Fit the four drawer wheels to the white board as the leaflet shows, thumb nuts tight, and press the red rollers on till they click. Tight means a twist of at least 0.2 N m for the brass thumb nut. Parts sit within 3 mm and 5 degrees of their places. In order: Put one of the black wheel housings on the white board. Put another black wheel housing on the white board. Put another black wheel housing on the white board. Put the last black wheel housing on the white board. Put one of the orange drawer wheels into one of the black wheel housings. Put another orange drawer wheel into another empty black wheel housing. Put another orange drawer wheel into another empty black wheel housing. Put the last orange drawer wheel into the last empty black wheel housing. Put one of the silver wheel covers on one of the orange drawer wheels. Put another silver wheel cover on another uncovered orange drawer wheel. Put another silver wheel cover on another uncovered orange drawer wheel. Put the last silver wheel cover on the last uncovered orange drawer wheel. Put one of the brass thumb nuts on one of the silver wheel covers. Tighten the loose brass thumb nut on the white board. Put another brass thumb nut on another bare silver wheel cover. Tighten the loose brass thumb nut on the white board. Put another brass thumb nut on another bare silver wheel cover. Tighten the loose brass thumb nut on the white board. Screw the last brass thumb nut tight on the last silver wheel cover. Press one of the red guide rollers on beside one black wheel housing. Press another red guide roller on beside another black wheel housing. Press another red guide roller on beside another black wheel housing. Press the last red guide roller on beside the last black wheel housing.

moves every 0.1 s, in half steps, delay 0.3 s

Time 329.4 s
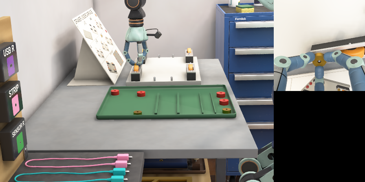C517 R497606702500600500422500438020t500482645i516509645m484509646e573504683

R500500500498618500500
R500500498500614500500t500511495i485493492m514490492
R500500500500590500500
R500500500500566502500i484494492
R500500500500556502500t500513494i481493490m515488490
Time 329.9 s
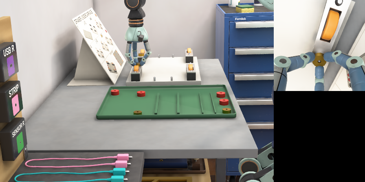C517 R497606702500600500409500541020t500482645i516509645m485509646e573505683

R498500498500554500500t500515492i478493488m517486488
R498500500498552500500t500516491i476492486m519484486
R498500500498550500500
R498500500500538500500t500516492m518483487
R498500500500524500500i475494487m517482487
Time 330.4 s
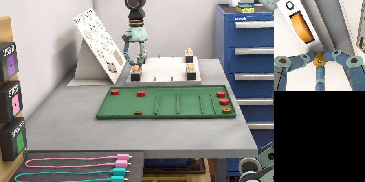C517 R497606702500600500454500589021t500482645i517508645m485511646e573505682

R500498500500518500500
R502498500500518500500i476497488m517479487
R502500500500518500500
R502498500500518500500i475499488m515477487
R502498500500520500500
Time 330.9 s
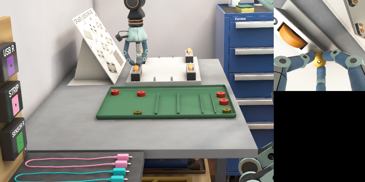C517 R497606702500600500484500599020t500482645i517505645m486513645e572505683

R502500500500520500500i474500487m515476486
R500500500500518500500
R500500500500518500500
R500500500500518502500i477494487m519482486
R500500500500518502500
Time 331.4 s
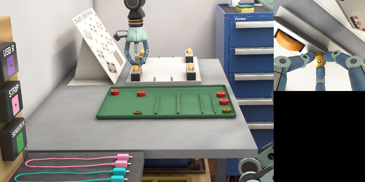C517 R497606702501600500500500600020t500482645i515509645m484509646e572505683

R500500500500498500500
hold
Ri478492488m519483486
hold
hold
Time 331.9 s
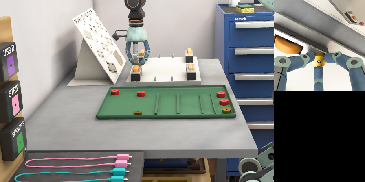C517 R497606702500600500510500600020t500482645i514511645m483508646e573505683

R500500500500484500500i479491488m520485486
R500500500500466500500
R500500500500468500500
R500500500500478500500t500513494i485492491m517490490
R502500500500488500500t500504498i496496498m507497497
Rt500499500i502499500m500502500
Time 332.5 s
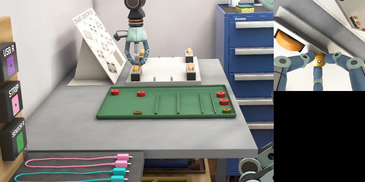C517 R497606702500600500495500600020t500482645i513512645m482506646e572505683

Rt500497500i504500500m499503500
Rt500498500
Rm500501500
R500494500
R500470500
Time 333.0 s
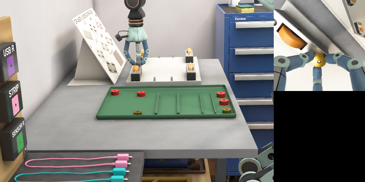C517 R497606702500600500484500599025t500480646i514513645m480507646e573505683

R500450498500498500500
R500462484500488500500i502500501m499502500
R500488464500476500500t500497501i505500502m498504501
R499498436500456500500
R499500410500436500500t500497501i504500501
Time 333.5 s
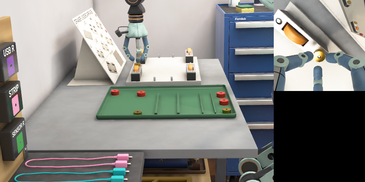C517 R497600702500600500484500599026t500479646i516513645m480508646e574502682

R498500390502420500500m499502500
R499500379502414500500t500499500
R501500375500412500500
R501500377500412498500
R501500375500410498500
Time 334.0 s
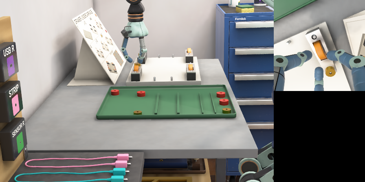C517 R497599683500600501440500580033t500476647i521513647m478512647e575499674

R499500377498410500500
R501500375498410500500
R501500377500412500500
R501500375500410500500
R499502373500410500500
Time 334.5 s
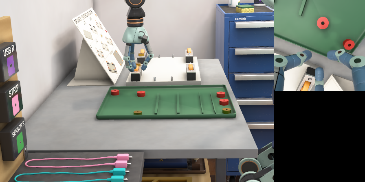C517 R497599649500600501400500508034t500475646i521513647m478513646e575499660

R499510375500414500500
R499522377498414500500
R501536379498416500500
R502546385500420500500
R502548403500432500500
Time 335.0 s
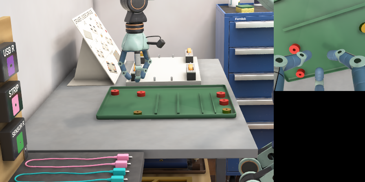C517 R497599615500600501427500431034t500475646i521513647m478513646e572506644

R500544428498450500500
R500528458498470500500
R498514482500486502500
hold
R500500500
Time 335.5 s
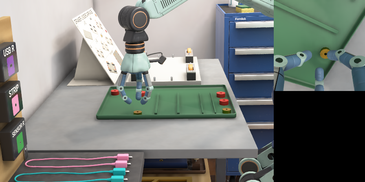C517 R497611587501600500486500401034t500475646i521513647m478513647e568522629

hold
hold
R498504500
R498510500
R500516500
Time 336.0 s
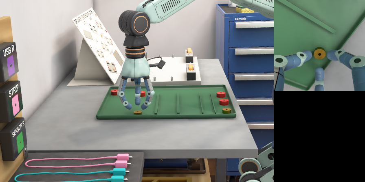C517 R497612585500600500492500400034t500475646i521513647m478513647e568524627

R502518502
R502520502
R502520500
R500514498
hold
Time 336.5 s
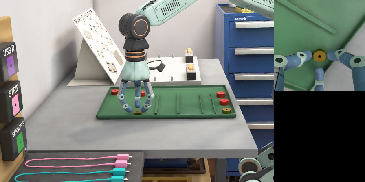C517 R497615585500600500492500400034t500475646i521513647m478513646e568525627

R500500500
Rt500505500i496497500m504498500
hold
Ri496497500m504498500
Rt500504500i496497500m504497500
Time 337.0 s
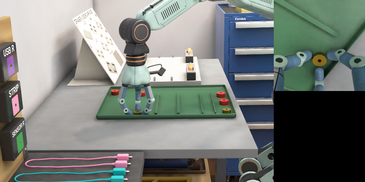C517 R497618585500600500492500400034t500475646i521513647m478513646e567526627

Rt500501500i498499500m501499500
Rt500504498i494497497m504497498
Rt500506497i492495495m507496496
Rt500507497i491494495m509495496
Rm508496496
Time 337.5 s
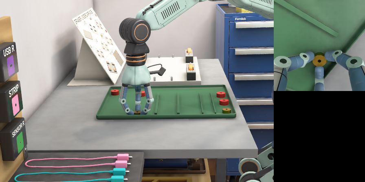C517 R497618585500600500492500400024t500480647i517510647m482510647e567526627

hold
hold
R506490517500498500500
R512476539500494500500
R523462566500488500500
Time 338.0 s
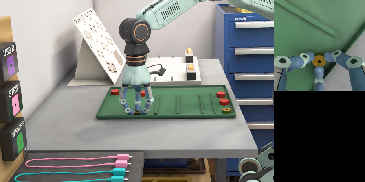C517 R497618585500600500492500400022t500481646i516510646m484509646e567526627

R532452593500482500500
R540448612500480500500
R545448626502480498500t500508496i490493495m509496496
R546452630502480498500t500510496i489492494m510495495
R546458628502482498500m511494495
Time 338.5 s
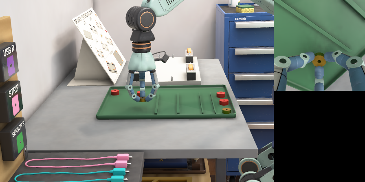C517 R503609601499600500502500400022t500481646i516509646m484509646e571511636

R545470626502484498500i488492494
R546484630502484500500t500509496
R544494628502486500500
R544498628502488498500
R546500630502488498500
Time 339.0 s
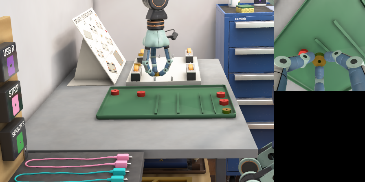C517 R515599636500600500519500402021t500481646i516509646m484509646e585490655

R544500628502490500500i490493494m509495495
R546500630502492500500i488492494m511494495
R546500628502492498500
R544500628502492498500
R544500630502494500500
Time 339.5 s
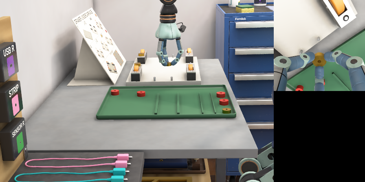C517 R528598671499600500530500405021t500481646i516509646m484509646e595482668

R544500628502494500500
R546500628502494500500
R546500628502494498500
R544500628502494498500
R541502626502494500500
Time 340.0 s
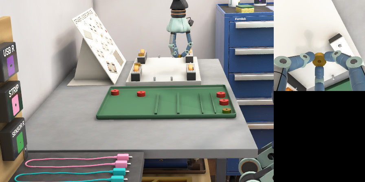C517 R541598706500600499536499407021t500481646i516509646m484509646e601479678

R541500624502494500500
R535500599502494498500
R526500576
R515502543502498500500
R506500521502498500500t500507497i493495496m506496497
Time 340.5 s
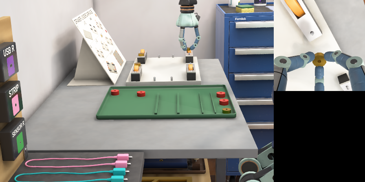C517 R552598739500600499542499409021t500481646i516509646m484509646e602482690

hold
hold
Ri492494496
hold
hold
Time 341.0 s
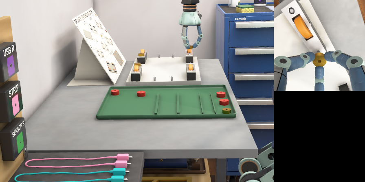C517 R555598747500600499543499410022t500481646i517509646m484509646e602484696

R500504500
R498510500
R498512500
R498510500
R498510498
R498512498
R500512500
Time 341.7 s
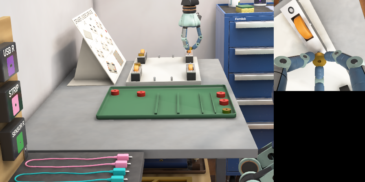C517 R555600747500600500543500410022t500481646i517509646m484509646e601484696

R500510500
R500510500
R500512500
R500510500
hold
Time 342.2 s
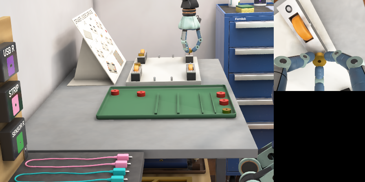C517 R555603747500600500543500410022t500481646i517509646m484509646e600485697

Rt500508496i491494495m507495496
Rt500509496i489493495m509494496
Rt500508496i491494495m507495496
R500500500500516500500t500507497i492495496m506496497
R502500500500544500500t500508497i491494496m507495497
R502502500500574500500t500507497i492495497m506496497
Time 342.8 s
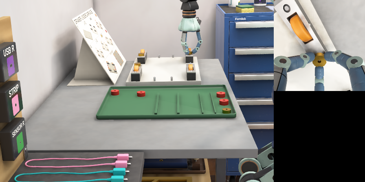C517 R555605747500600500543500410021t500481646i516509646m484509646e599486698

R500502500498600500500
R500502500498614500500t500508496i491494496m508495496
R502502500500618500500t500509496i490494495m509494496
R502502500500616500500t500510496i488493494m510493495
R500502500498616502500
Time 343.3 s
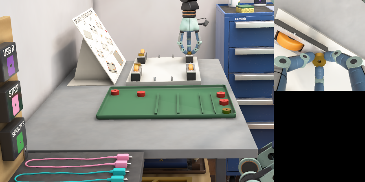C517 R555605747500600499482499402022t500481646i516509646m484509646e599486698

R500502500498616502500
R500500500500616500500
R500500500500618500500
R500502500498618500500
R500502500498618500500
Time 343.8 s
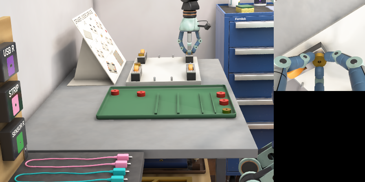C517 R555605747499600500404499471021t500482646i516509646m484509646e599486698

R500502500500616500500
R500502498500618502500
R500502500500616502500
R500502500498620500500
R500502500498618500500
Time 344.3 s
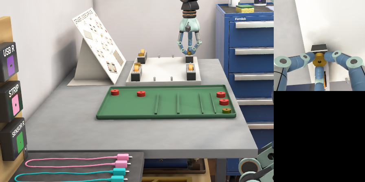C517 R555605747500600500431500572021t500482646i516509646m484510646e599486698

R500502500500618502500
R500502500500616502500
R500502500500618500500
R500502500498620500500
R500502500498620500500
